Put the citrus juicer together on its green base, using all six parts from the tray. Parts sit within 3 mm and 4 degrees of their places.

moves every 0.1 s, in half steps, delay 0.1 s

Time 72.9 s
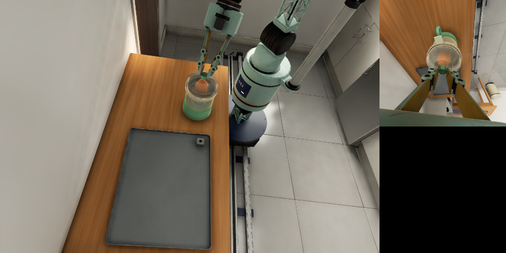C558 R534657415480588457591500459026e632513503

hold
hold
R500502500500500500525
R500500500
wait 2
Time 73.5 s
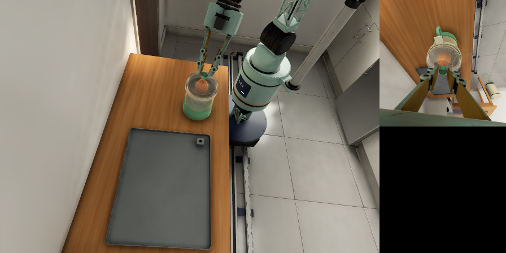C558 R534657415480588457591500458038e632513503

hold
R500498500
R501486502
R503472503
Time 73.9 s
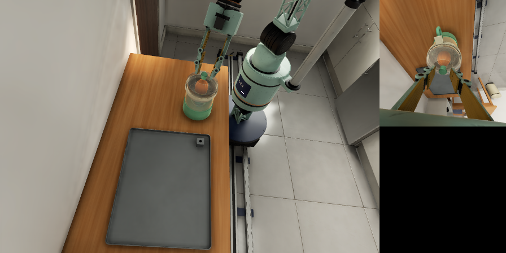C558 R534656415480588457591500458052e632512503

R505446509
R506424513
R509408520
R509402520
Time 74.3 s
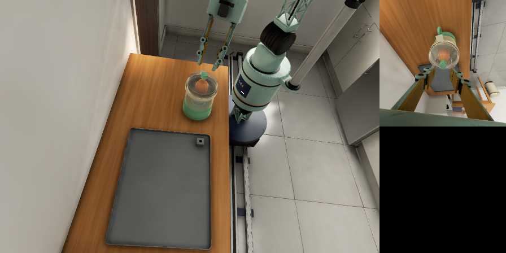C558 R536643418480588457591501458052e639512508

R509404520
R508414518
R506438513
R505460509
